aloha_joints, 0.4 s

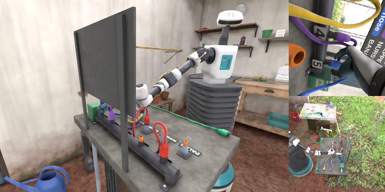R joints 21 55 39 -29 -34 23, 348 -883 95, -36 -83 -43, 88 -46 13, 34, tips 15 22 124, 24 72 125, 7 71 125, -10 40 66, -21 39 59. Torso joints 337. Base. Camera 1010 -754 358, -95 13 -29, 13 99 2
[0.373, 0.956, 0.684, -0.514, -0.600, 0.398, 0.36, 0.015, 0.022, 0.124, 0.024, 0.072, 0.125, 0.007, 0.071, 0.125, -0.010, 0.040, 0.066, -0.021, 0.039, 0.059, 0.337, 0.000, 0.000, 0.000]

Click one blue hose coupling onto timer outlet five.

[0.275, 0.973, 0.891, -0.410, -0.754, 0.359, 0.48, 0.015, 0.016, 0.124, 0.024, 0.078, 0.125, 0.007, 0.077, 0.125, -0.010, 0.040, 0.066, -0.021, 0.039, 0.060, 0.337, 0.000, 0.000, 0.000]
